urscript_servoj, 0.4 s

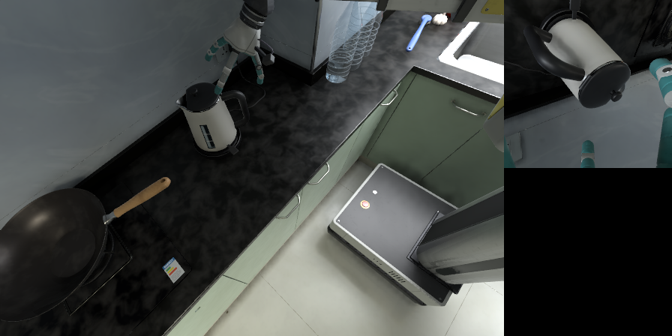R joints -25 106 95 21 -62 -41, 702 387 1067, 29 48 -83, 41 72 56, 142, tips 0 -104 133, 71 41 146, -71 41 146. Torso joints 791. Camera 239 689 1483, 42 -28 -86, -71 -70 -12
servoj([-0.4350, 0.106, 0.095, 0.3580, -1.0878, -0.7071])
rq_move(0)
set_thumb([0.000, -0.104, 0.133])
set_index([0.071, 0.041, 0.146])
set_middle([-0.071, 0.041, 0.146])
set_torso([0.791])

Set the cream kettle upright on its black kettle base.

servoj([-0.4380, 0.107, 0.096, 0.3453, -1.0990, -0.6988])
set_middle([-0.071, 0.041, 0.147])
set_torso([0.806])
